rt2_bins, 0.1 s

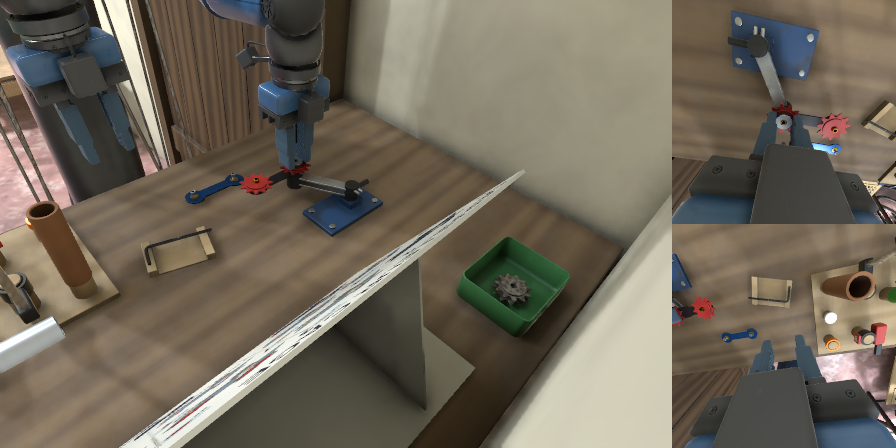R 303 -70 977, 8 6 -99, 1 -100 -6, 33. L 367 173 895, 0 0 -100, 2 -100 0, 23. Base. Camera 808 -184 1276, -51 53 -68, 68 73 6

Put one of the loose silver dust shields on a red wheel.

0 128 128 128 128 128 128 167 128 128 128 128 128 128 255 128 128 128
